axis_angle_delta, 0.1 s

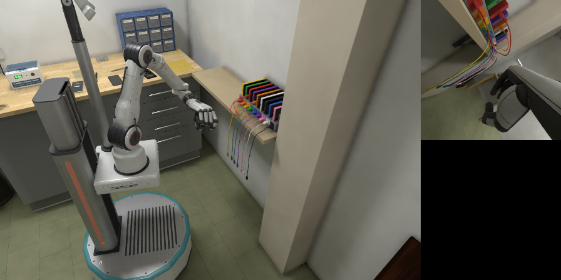R 461 159 826, 1 -56 -83, 71 -58 41, 11, tips 25 44 154, 25 90 157, 9 62 105, -14 57 94, -30 55 85. Base. Camera 271 -1059 1728, 13 78 -61, 98 -18 -1

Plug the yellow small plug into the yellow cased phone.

position: 0.2 0.6 -4.4; rotation: -0.65 0.45 0.61 14.7; gripper: 1.1; thumb: 0.0 0.0 0.0; index: 0.0 0.0 0.0; middle: 0.0 0.0 0.0; ring: 0.0 0.0 0.0; little: 0.0 0.0 0.0
base: 0.0 0.0 0.0
